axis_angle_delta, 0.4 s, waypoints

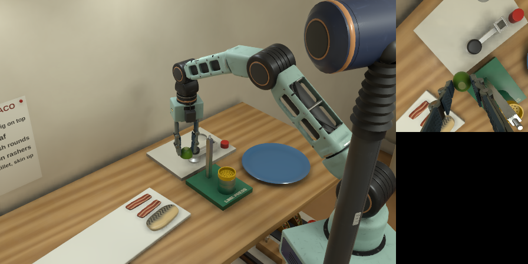R 591 258 124, 1 1 -100, -3 -100 -1, 39. Base. Camera -643 655 1025, 79 -28 -54, -33 -94 1

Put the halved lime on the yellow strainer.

position: -8.4 -1.0 1.8; rotation: -0.66 0.75 -0.04 0.4; gripper: 3.3
